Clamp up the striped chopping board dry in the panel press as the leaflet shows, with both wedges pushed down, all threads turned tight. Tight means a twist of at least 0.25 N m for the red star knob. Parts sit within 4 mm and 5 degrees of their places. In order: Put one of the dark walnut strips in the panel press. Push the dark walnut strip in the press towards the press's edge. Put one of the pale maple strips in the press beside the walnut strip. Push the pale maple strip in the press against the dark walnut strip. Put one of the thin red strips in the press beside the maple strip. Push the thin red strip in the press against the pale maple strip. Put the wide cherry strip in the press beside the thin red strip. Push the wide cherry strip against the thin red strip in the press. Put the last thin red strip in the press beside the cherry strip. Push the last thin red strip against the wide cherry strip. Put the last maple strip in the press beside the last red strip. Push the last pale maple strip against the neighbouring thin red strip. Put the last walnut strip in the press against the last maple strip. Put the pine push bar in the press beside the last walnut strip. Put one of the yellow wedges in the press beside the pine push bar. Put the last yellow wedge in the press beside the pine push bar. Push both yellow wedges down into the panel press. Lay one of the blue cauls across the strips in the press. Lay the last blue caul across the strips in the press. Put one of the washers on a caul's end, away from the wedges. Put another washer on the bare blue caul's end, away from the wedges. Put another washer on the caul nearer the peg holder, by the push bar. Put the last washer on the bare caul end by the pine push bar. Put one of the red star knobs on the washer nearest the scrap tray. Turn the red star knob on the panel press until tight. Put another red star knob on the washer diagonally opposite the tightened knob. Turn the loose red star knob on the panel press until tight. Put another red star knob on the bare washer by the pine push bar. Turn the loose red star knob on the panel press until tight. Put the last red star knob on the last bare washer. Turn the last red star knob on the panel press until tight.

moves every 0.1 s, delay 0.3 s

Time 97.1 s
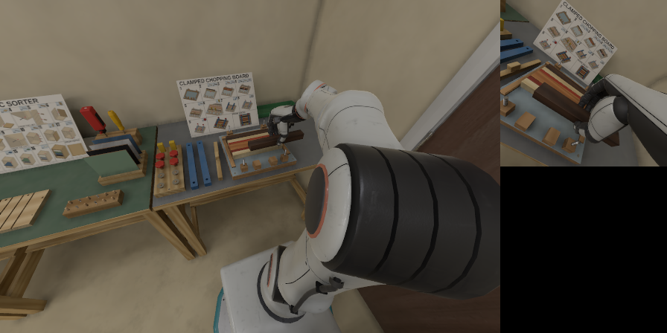C546 R523614400497599510466490594030t521541676i533592678m509592677r485561580l469559572e523531265 E481547

R496532499
R500522500
R501510500
Rt503537487
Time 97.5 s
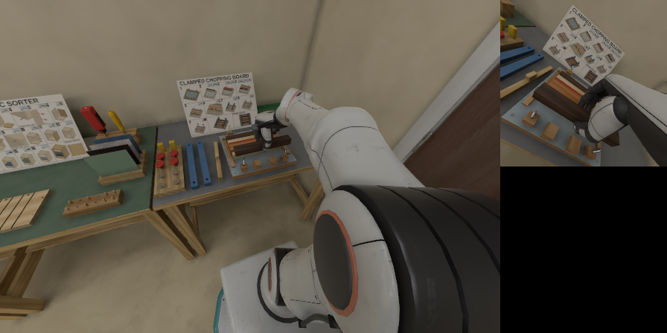C546 R510619394497600509467490594030t521541676i533592678m509592677r485561580l469559572e524532259 E481547

hold
hold
hold
hold
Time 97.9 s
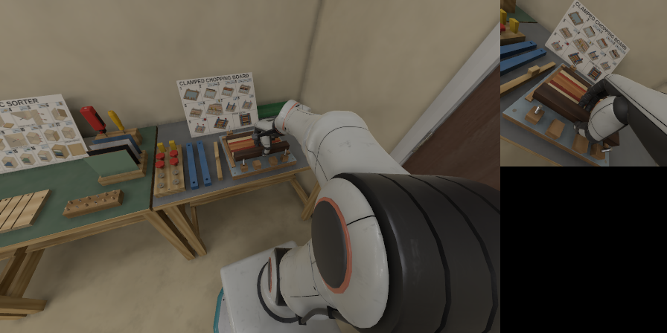C546 R510625394496600509467490594030t521541676i533592678m509592677r485561580l469559572e524532261 E481547

R501500500
hold
R501500500
hold
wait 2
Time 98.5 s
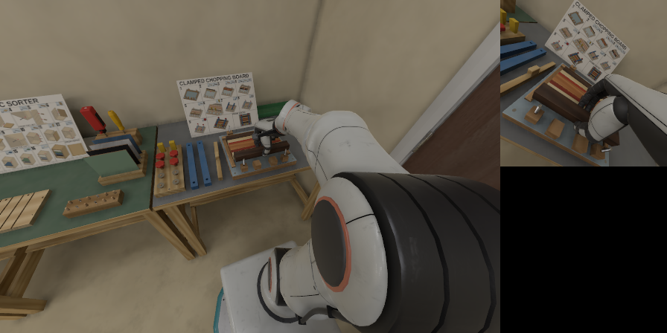C546 R510625394496600509467490594030t521541676i533592678m509592677r485561580l469559572e524532261 E481547

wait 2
R501501498503500501500
R501503496506500502500
R502506495507500503500
R503508496506500503500
R502512497504500501500
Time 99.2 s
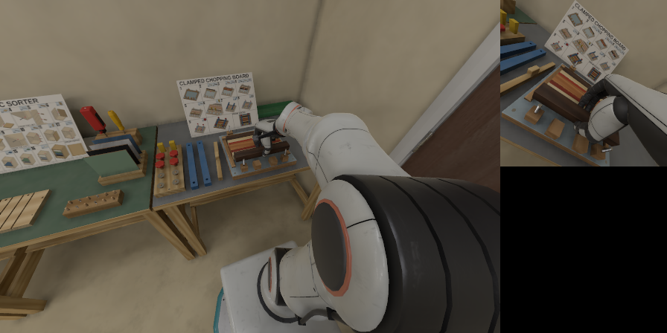C546 R510626394495599512467487594030t521541676i533592678m509592677r485561580l469559572e524532261 E481547

R501515499
R500516500500500500500
R501513500t502528491i498486496m499487495
R501508499t501510498i499495499m500495499
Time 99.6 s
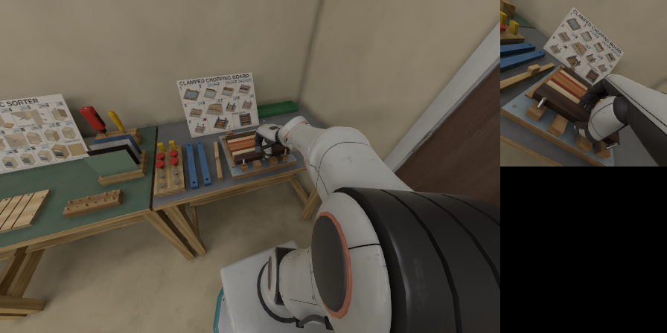C546 R511630393493598519468479592030t521541676i533592678m509592677r485561580l469559572e523532258 E481547

R501502499501500501500t500499500i500501500m500501500
R501501498502500501500t500499500i500501500m500501500
Rt500498500i500502500m500502500
R500501498501500500500t500498500i500501500m500501500
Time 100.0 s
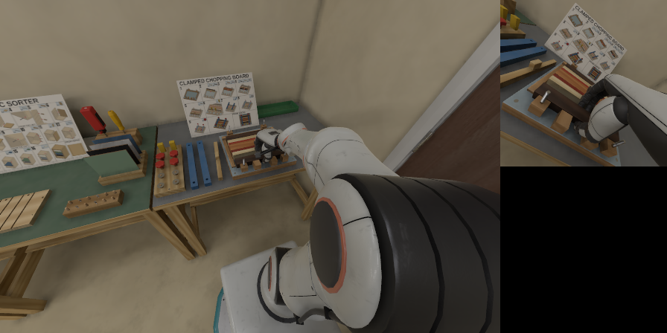C546 R511635393492598519468479592031t521540676i533593678m509593678r485561580l469559572e523532261 E481547

R500500498501500500500t500496500i500502499m500502499
R500496499503500501500t500488500i500509499m500509499r500500504l500500503
R499491501504500501500t500481500i500516499m500516499r500499506l500499505
R498491504506500502500t500486500i500516500m500515500r501495507l502495506
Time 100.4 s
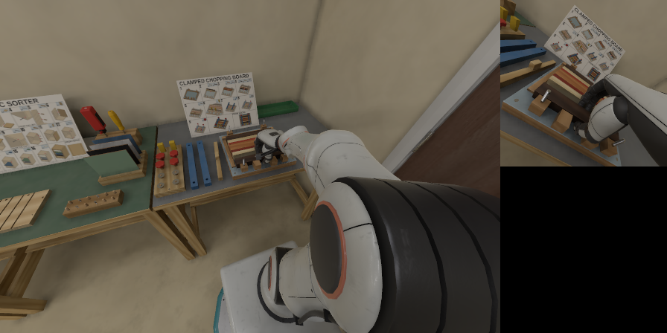C546 R511635393492597521468477592035t521540676i533596678m509596678r485561580l469559572e523532260 E481547

R498495507507500502500t500495501i500505501m500505501r500497508l501497507
R497499511505501501500t500501501i500498501m500498501r500500505l500500504
R496500514r500501505l500501504
R495500514i500498500r500500503
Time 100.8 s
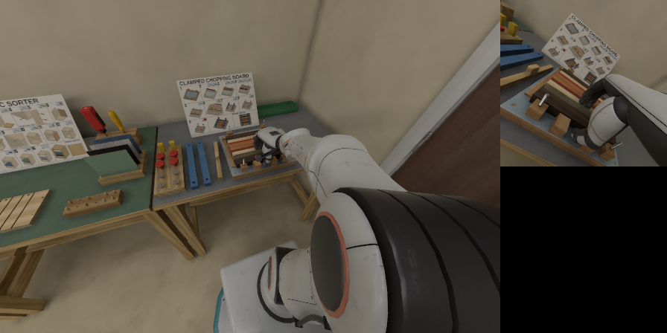C546 R510632394490596527468471590066t521523676i534610677m509610677r486559585l469557577e523532258 E481547

R496500513t501502500l501499503
R498499508t501502499r500499502
R499499502t501503499
hold
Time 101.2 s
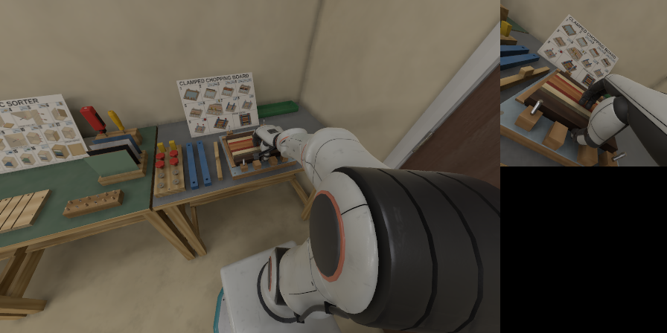C546 R508632400489595531469467589064t521523677i533609678m509608678r486558592l469556583e524531262 E481547

hold
Rt500501500
hold
hold
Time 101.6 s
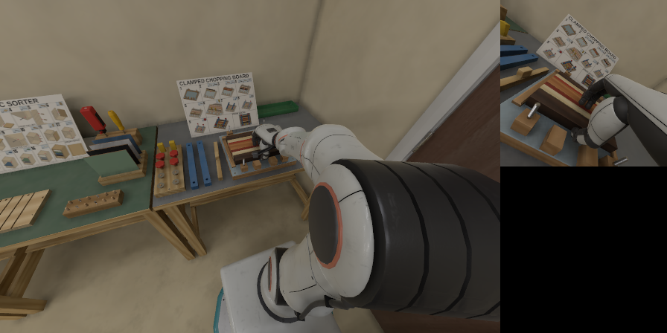C546 R508632401489594531469467589062t522525676i533608678m509608678r486557594l469556585e524531264 E481547

R501489498
R501479496500499500500t500500501i500497500m500497500
R495475496500494499500t500499500i500492500m500492500
R487480498499489498500i500488500m500488500
R482490500498485497500i500488500m500488500
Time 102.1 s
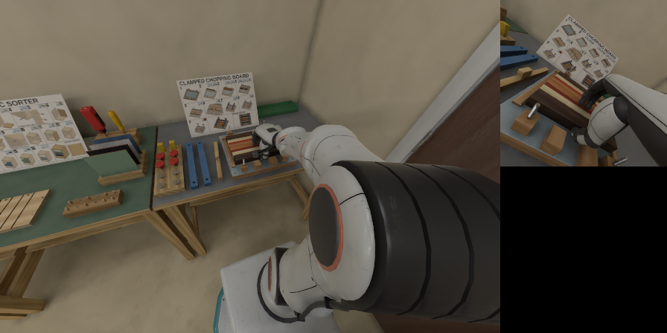C546 R508631401489594531469467589062t522525676i533608678m509608678r486557594l469556585e524531263 E481547

R480498500497482497500t500504500i500499500m500499500
R479502501498482497500t501519498i499495499m500496498r500500497l501500498
R478501501498482497500t500504500i500496500m500496500r500500499l501500500
R478501500498482498500t500505500i500495500m500496500r500500501
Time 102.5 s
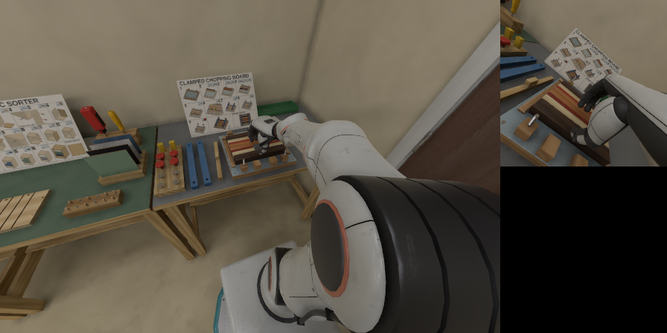C546 R503622400488595529456469584051t522525676i534597678m509597678r486557594l469556585e524532261 E481547

R478501500498482498500t499501501i501498500m500497501r500500502l500500501
R478502501498482498500t500506500m500499500r500500501
R477501501498481498500t500504500
R478501500498481498500t500504500
